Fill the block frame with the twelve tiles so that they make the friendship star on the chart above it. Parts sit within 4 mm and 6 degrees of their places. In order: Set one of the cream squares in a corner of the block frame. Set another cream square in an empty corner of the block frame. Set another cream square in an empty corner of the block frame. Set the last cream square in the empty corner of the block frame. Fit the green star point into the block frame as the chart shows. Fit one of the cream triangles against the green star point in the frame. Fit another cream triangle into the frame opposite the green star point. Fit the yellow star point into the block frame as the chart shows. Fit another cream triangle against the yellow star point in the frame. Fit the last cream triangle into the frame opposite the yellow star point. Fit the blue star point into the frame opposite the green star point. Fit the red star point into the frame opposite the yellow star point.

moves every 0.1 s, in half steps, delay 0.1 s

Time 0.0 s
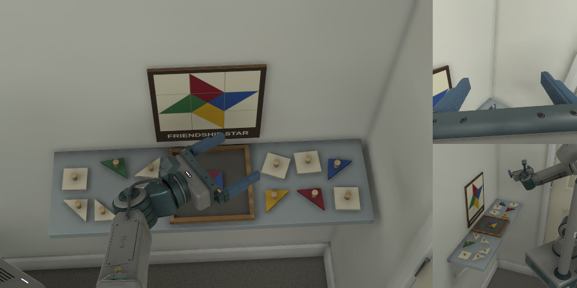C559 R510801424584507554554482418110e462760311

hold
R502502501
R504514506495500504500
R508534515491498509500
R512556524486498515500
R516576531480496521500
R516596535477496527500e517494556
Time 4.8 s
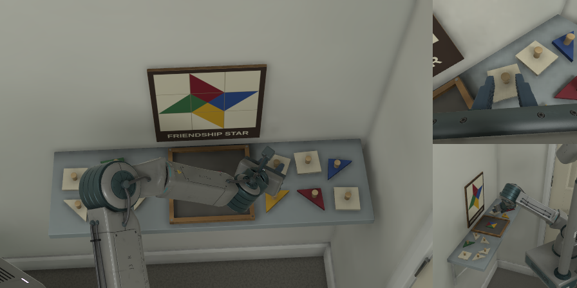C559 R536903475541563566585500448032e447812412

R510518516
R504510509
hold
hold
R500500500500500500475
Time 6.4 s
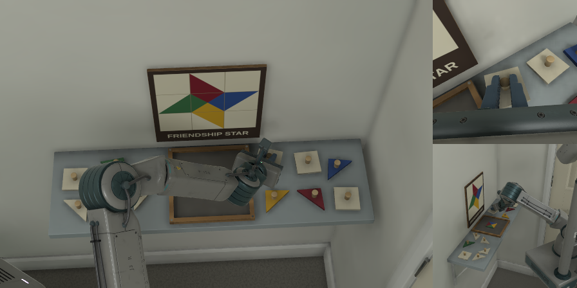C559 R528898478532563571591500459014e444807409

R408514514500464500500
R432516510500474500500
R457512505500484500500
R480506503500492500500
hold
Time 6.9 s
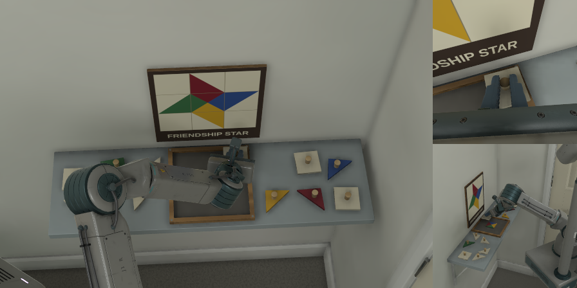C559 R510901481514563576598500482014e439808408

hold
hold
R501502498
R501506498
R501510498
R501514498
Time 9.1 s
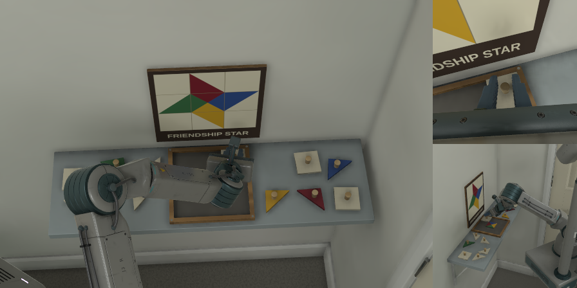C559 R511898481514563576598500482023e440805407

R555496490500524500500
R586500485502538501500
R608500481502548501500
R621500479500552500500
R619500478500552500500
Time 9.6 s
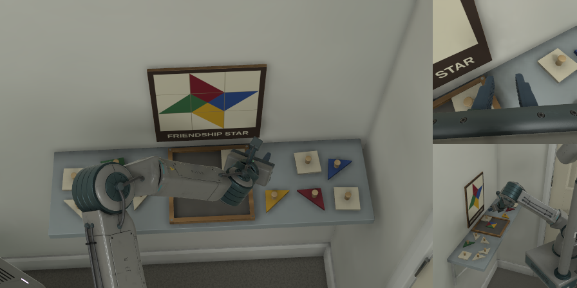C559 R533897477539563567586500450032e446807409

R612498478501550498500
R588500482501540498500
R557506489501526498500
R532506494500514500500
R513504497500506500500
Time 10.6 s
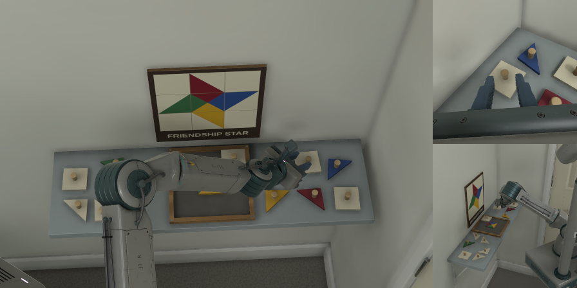C559 R554899474559562553567500426032e454811413

R521526520
R522528523
R520524519
R513520514
R508510506500502500500
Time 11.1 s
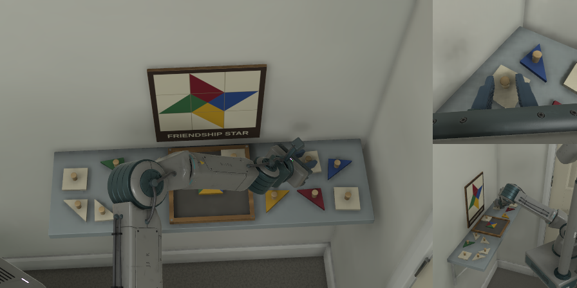C559 R559905479559562552567500425032e459818416

R503504504500502500475
hold
R500500500
hold
R500498500
R499486497
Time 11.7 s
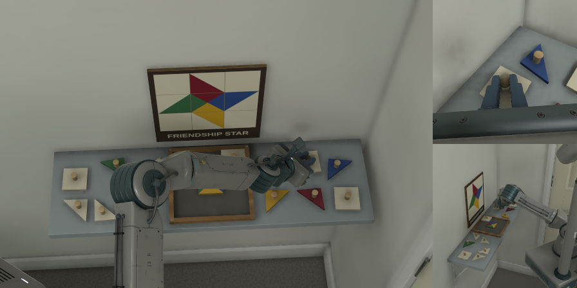C559 R559906480559562552566500425014e460818417

R496472495
R480454487
R461448476
R431460458500502500500
R410480443500504500500
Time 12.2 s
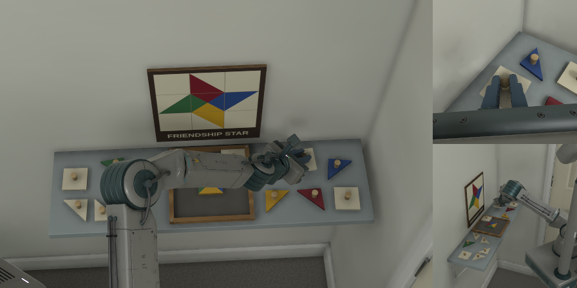C559 R551895474559562552566500425014e452808411

R393494437500504500500
R389500432500506500500
R390502430500506500500
R391506431
R405516440500504500500
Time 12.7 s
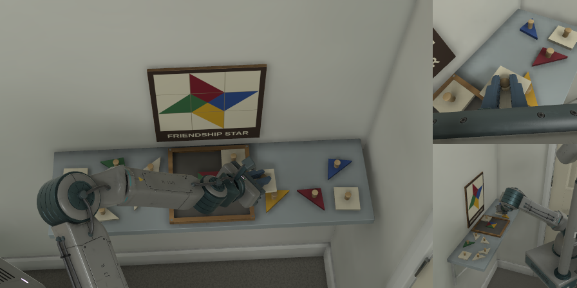C559 R523895456561562550563500422014e422807400

R423528452500504500500
R453530469
R477524484
R492514494
hold
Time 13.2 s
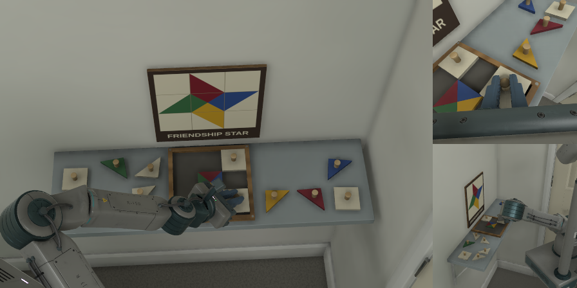C559 R512900448562561549562500421014e409812394

hold
hold
R503502499500502500500
R505502498
R505504498
R503504499
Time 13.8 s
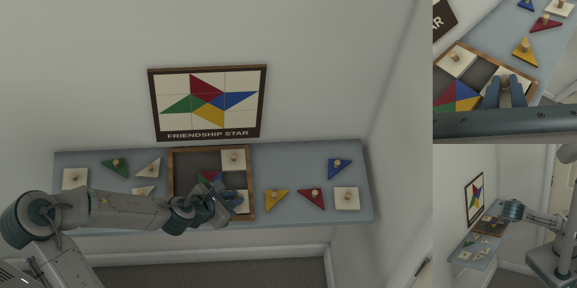C559 R513901448563561548561500421014e409813395

R500508500
R500510500
R501512498
R502510496
R502506496
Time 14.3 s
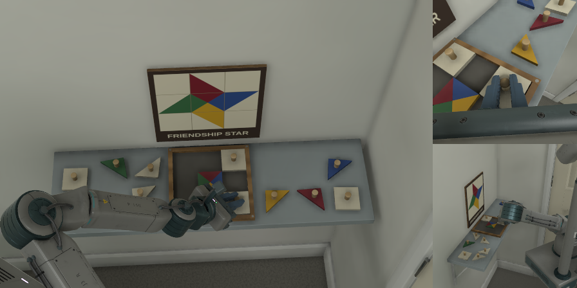C559 R513903448563561548561500421014e409816396

hold
hold
R500502500500500500510
R500502500500500500507
hold
hold
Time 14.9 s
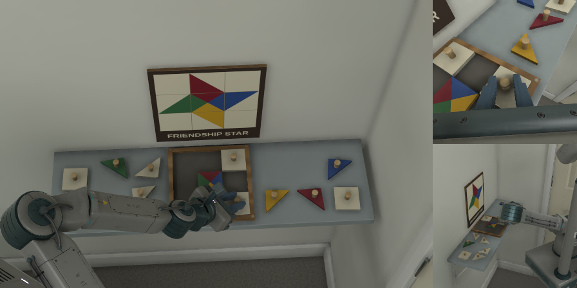C559 R513904448563561548561500421021e408816396

R501492498
R501480498
R503474499
R502476501
R515482501500502500511
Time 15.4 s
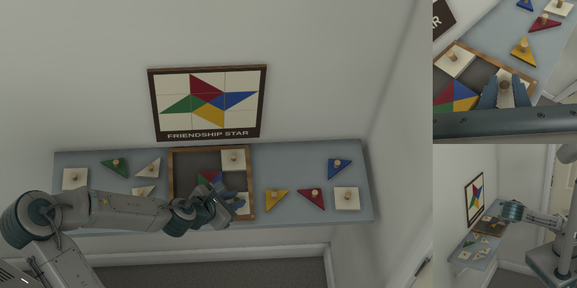C559 R513900448563561548561500421021e409812394

R536490500
R568496499499504502500
R599500499499504502500
R623498497500506500500
R632498497498506499500
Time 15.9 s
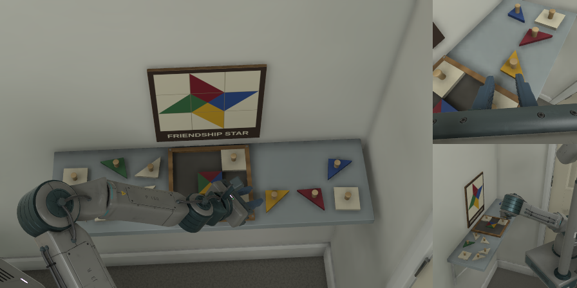C559 R529898448564562546559500419032e426810404

R634498497500506500500
R636498497500506500500
R632498497500506500500
R620496498499506502500
R596496497
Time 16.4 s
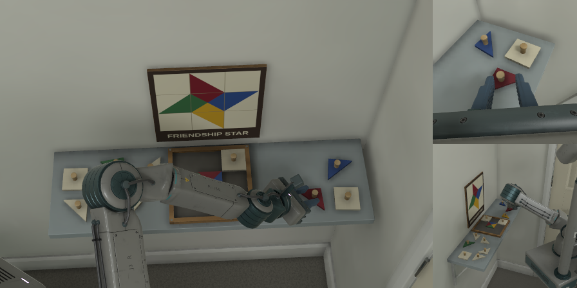C559 R563898449566562542554500416032e456811413

R564496497500504500500
R534498499
hold
R503500499
hold
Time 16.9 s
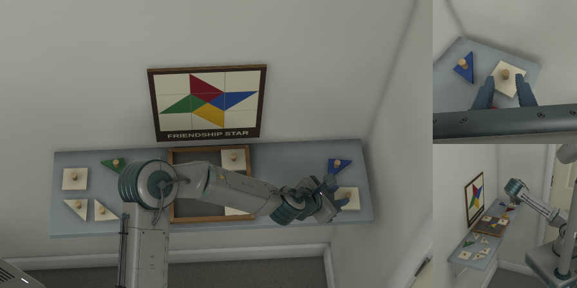C559 R576898449566563540552500415032e465811413

hold
R509510505
R517518511
R524528514
R526528515
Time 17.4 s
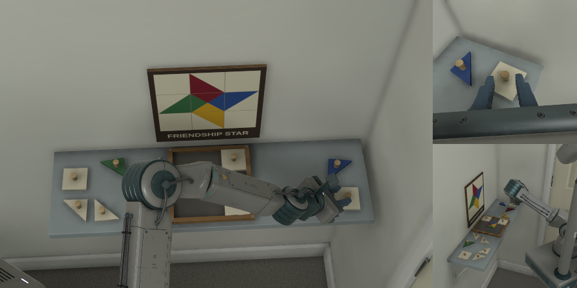C559 R578901451567563540552500415032e467814415

R523526512
R517518511
R511510505
R505504503500500500475
hold
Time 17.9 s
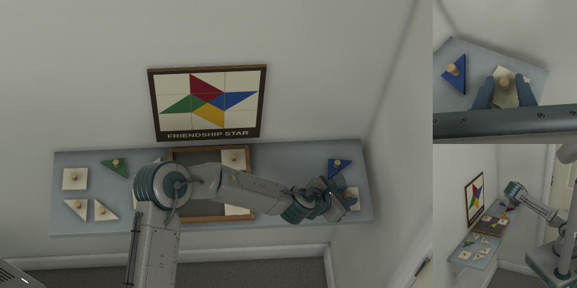C559 R582906453567563540552500414025e472819416

hold
hold
R498498499
R498488499
R496474500
R482456500
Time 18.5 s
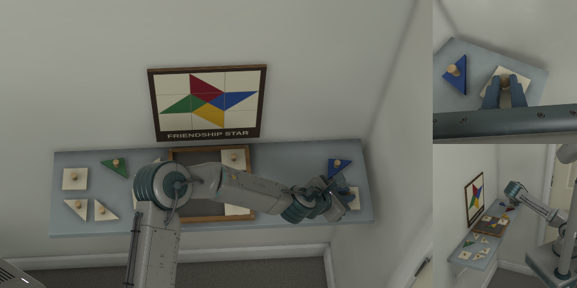C559 R582903453567563540552500414014e471816416

R462448499
R432458497
R408476496500498500500
R387490496
R378496496
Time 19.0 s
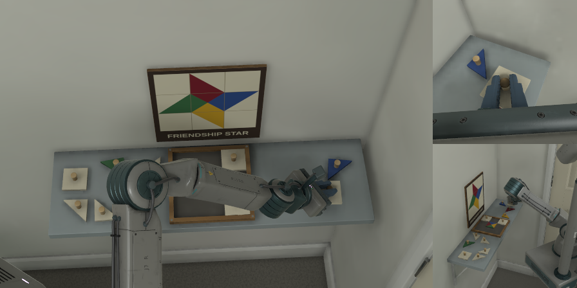C559 R563894452566563541553500415014e454807411

R377500496500498500500
R377502496
R378502494
R377500496500498500500
R377500496
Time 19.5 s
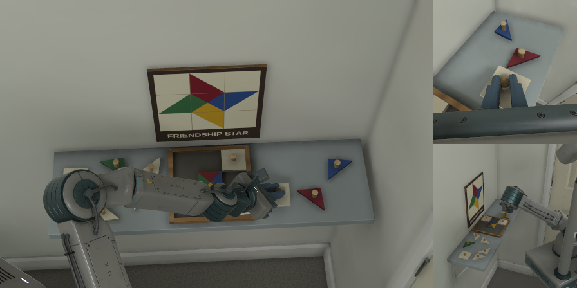C559 R531894450566562542554500416014e425806401

R377500496
R375500495500498500500
R375502495
R379504495
R383506496500498500500
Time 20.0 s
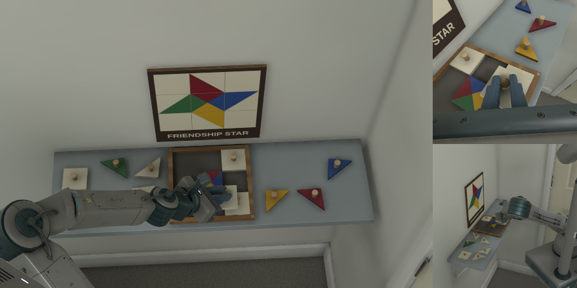C559 R499894448566562543555499417014e402805382

R401518497
R421528496
R453528499
R476520499
R491512500499498502500
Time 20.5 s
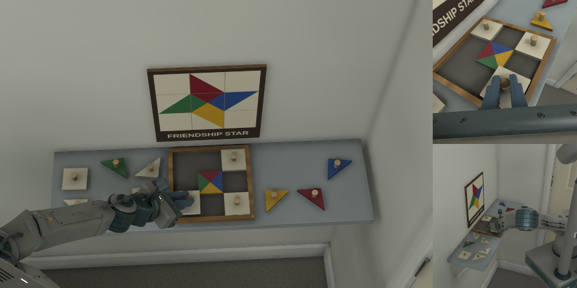C559 R481899446566561544556499417014e392810373

hold
hold
hold
R503502499
R504506500500502500500
R504510500
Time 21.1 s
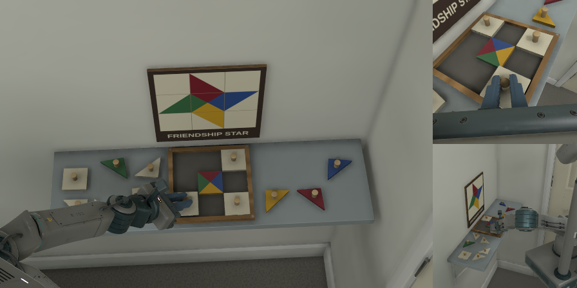C559 R481900446565562544557499418014e392810373

R502512501
R498514499
R497512496
R499508497
hold
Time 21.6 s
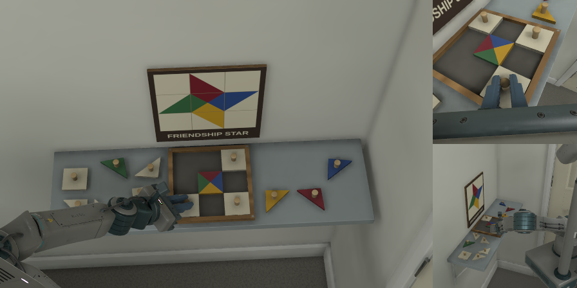C559 R481903446565562544556499417014e391813374

R500502500
hold
R500500500
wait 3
R500500500500500500510
R500500500500500500507
hold
hold
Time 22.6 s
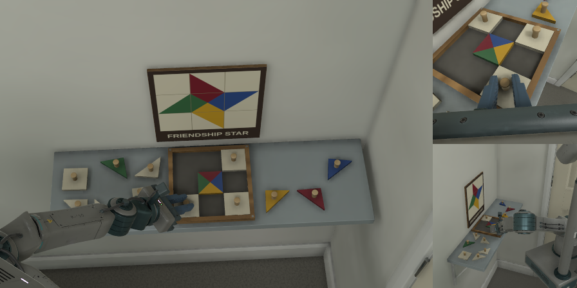C559 R481903446565562544556499417021e391813374

hold
R500490500
R500478500
R500474500
R498478499500498500511
R483486503500492500500
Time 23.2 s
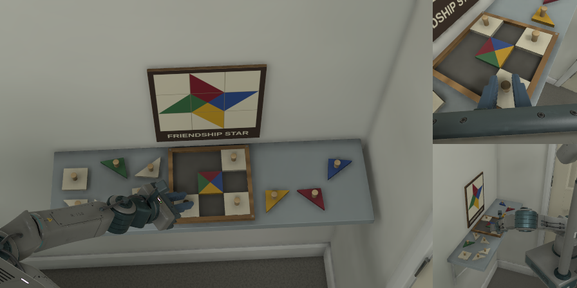C559 R481899446565562544556499417021e392809372

R461492507500482500500
R430498514500468500500
R402498520500454500500
R384498524497446501500
R376498527497442501500
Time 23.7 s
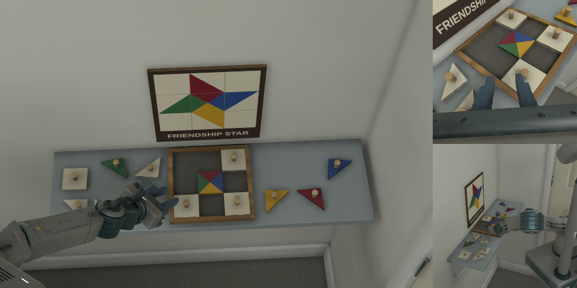C559 R465898450551562559576499435032e387808361

R375498526499440502500e490490459
R373498525500440500500e505476473
R372496527500440500500e521460490
R374496528499440502500e524464501
R382498525499444502500e521474508
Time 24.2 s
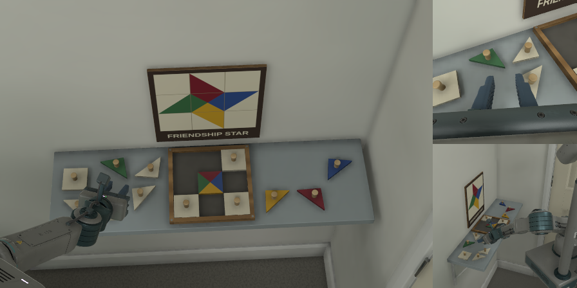C559 R431897456514564576599499483032e388802355

R393498522499450502500
R418498516500462500500
R448498509500474500500
R475500505500486500500
hold
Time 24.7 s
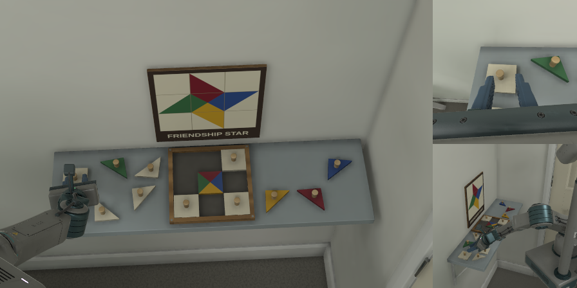C559 R410897460486565575598499518032e391800357

R500500500
hold
hold
R499506506
R495516513497500501500
R494526521
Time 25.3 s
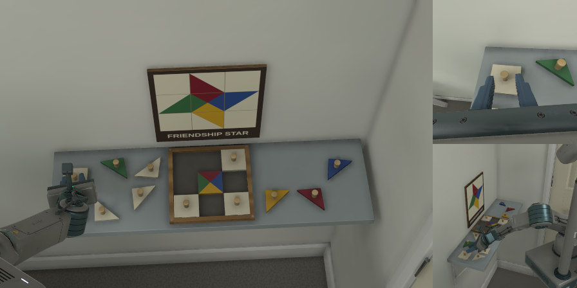C559 R409898461486565575598499519032e390801359

R495532527
R494528524
R496522521
R496512512
R500506504500500500475
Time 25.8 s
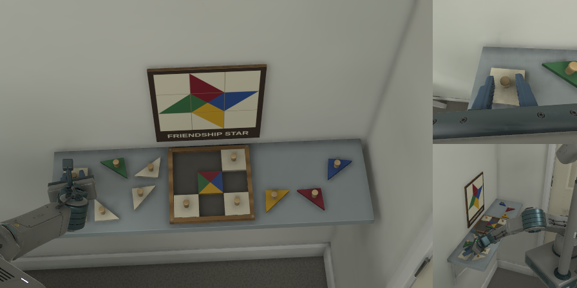C559 R408905467485566574598500519032e389807365

hold
hold
hold
R500498500
R500488500
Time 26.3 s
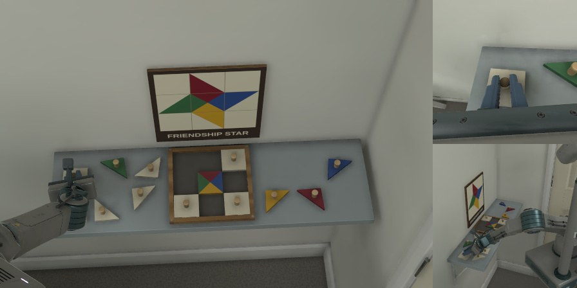C559 R408905467485566574598500519014e389807365

R504474502
R521458504
R544446507
R576456509
R605476515500498500500
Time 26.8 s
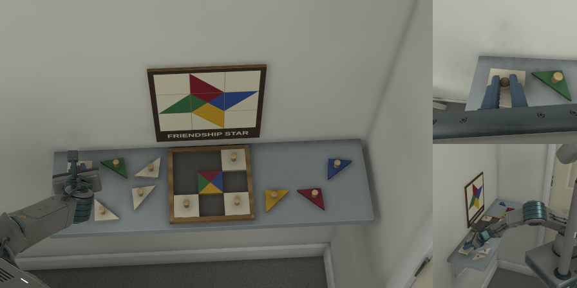C559 R416895469485566574598500519014e396798366

R623492518
R631498520
R634500519
R633500521500498500500
R633500521e567518575
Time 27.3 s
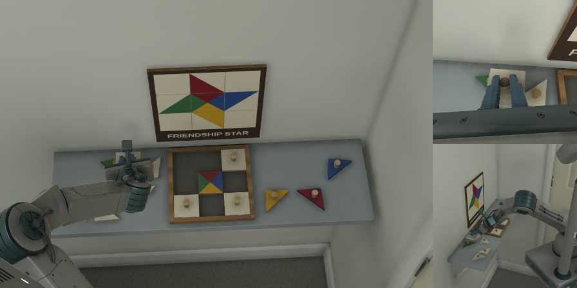C559 R449895475484566574598500521014e411797385

R634502519
R618512515
R597524513
R563530509
R536526505
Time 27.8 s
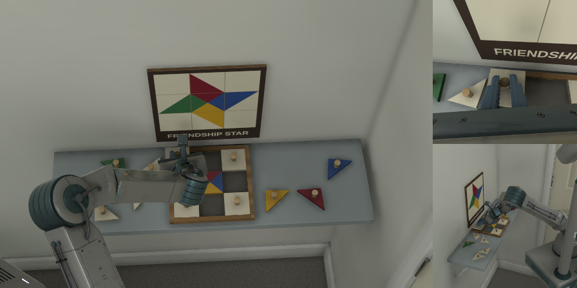C559 R476899479483566573598501521014e427805401

R513514502
hold
R500500500
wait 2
R501502498500498500500
R499506497
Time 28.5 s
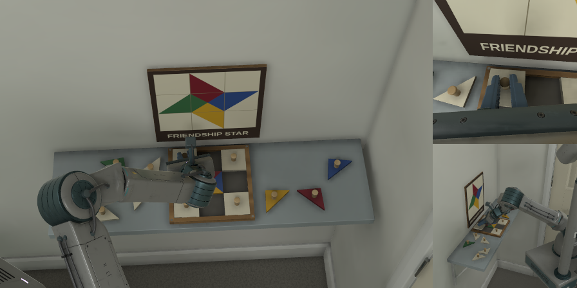C559 R478901479483566574598501521014e428806403

R498510499
R498512499
R499512502
R499512502
R499508502
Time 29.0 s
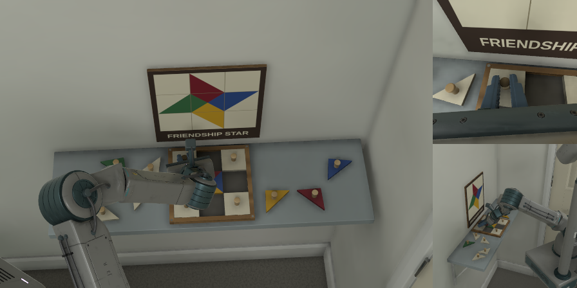C559 R477904479483566573598501522014e428809404

R500504500
hold
hold
R500502500500500500510
R500502500500500500507
hold
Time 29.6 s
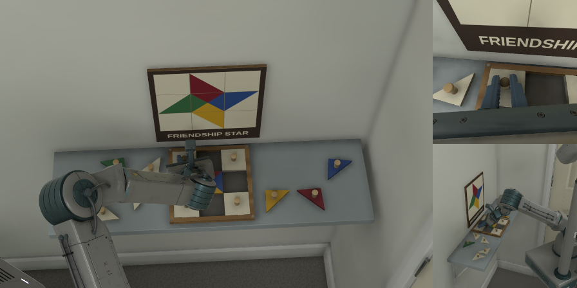C559 R477904479483566574598501522025e428809404

hold
R500494500
R500484500
R501474498e494488490
R501472498e497486489
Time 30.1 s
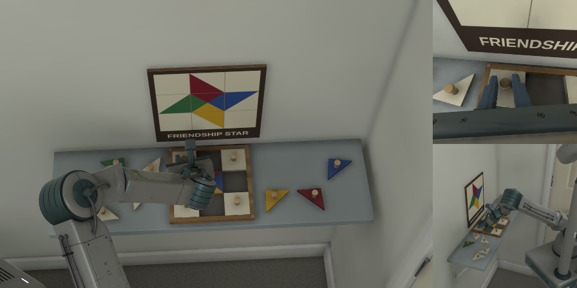C559 R477902479483565574598501522021e428807403

R492480498500496500511
R479488496500490500500
R459496493500480500500
R429498489500466500500
R407498484500454500500
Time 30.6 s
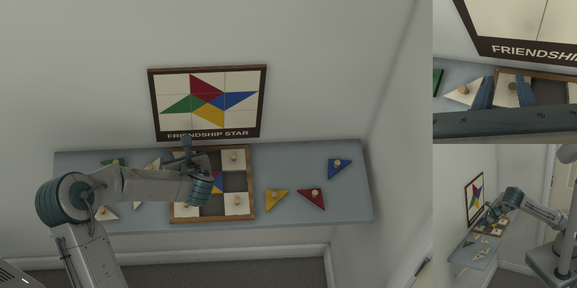C559 R471899478475566571595501532032e427805401

R392496483502446501500
R390496482502446501500e486502493
R399496482499450502500e483504494
R416496484499458502500e487504495
R443496489500470500500
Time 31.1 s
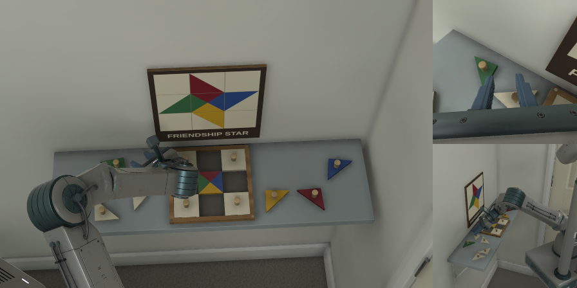C559 R444898474446565553571501570032e423804399

R468500493500482500500
R486500497
hold
hold
R493508505
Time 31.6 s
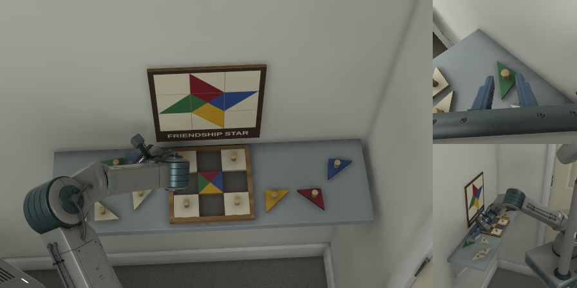C559 R438898472440565547563501578032e422805399

R485518512
R478528518
R478530520
R481526515
R487518512500500500500
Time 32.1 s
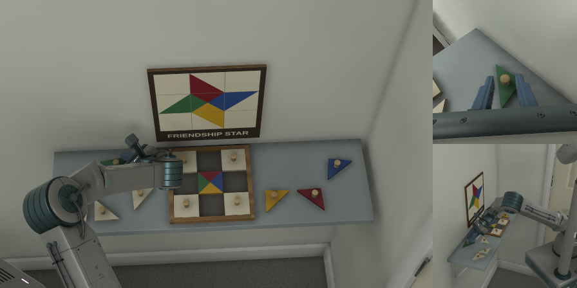C559 R433904476440565547563502578032e421809401

R492510507
R496506503500500500475
hold
hold
hold
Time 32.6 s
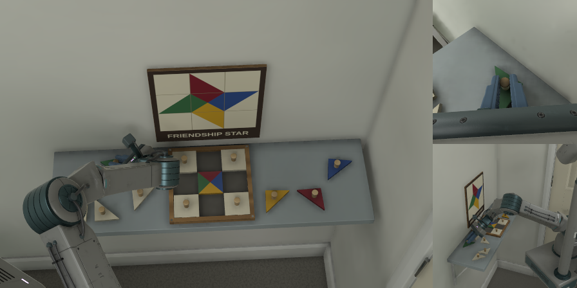C559 R432906477440565547563502578014e420811401

R500496500
R500486500
R503472499500502500500
R511454497500510500500e494468477
R520446492500520500500e490460468
R533458488500534500500
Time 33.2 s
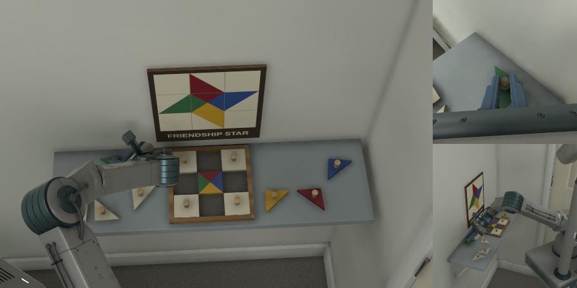C559 R434899477442565550566502575014e419804397

R548480486500546500500
R556494483500554500500
R559498481500558500500e472480463
R559498481500560500500e465488462
R559500481500560500500
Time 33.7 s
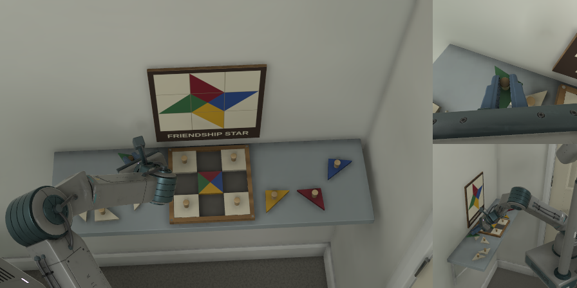C559 R447894472469565570592501539014e414798387

R559500481500560500500
R560500479499560497500
R560500479499560497500
R558500478500560500500
R557500480500560500500
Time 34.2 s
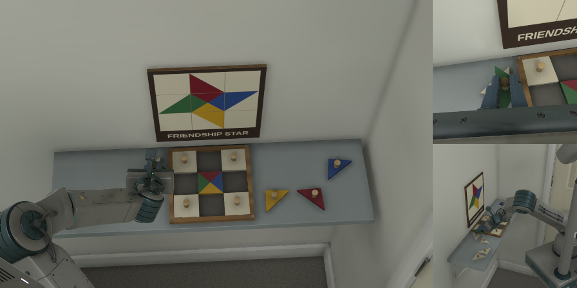C559 R463894467511565575599500486014e406797379

R559500481500558500500
R559502481501558498500
R557504480501558498500
R549516482498550499500
R539526486498540499500
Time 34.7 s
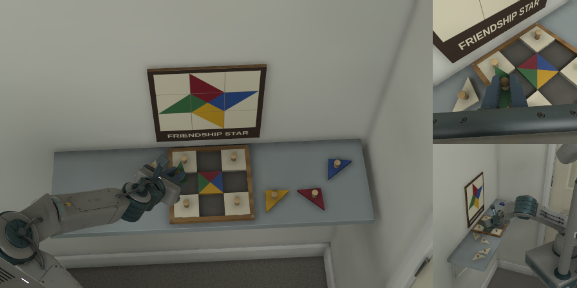C559 R478895462548564560578500438014e402802379

R527528491500526500500
R512522495500514500500
R505512498
hold
hold
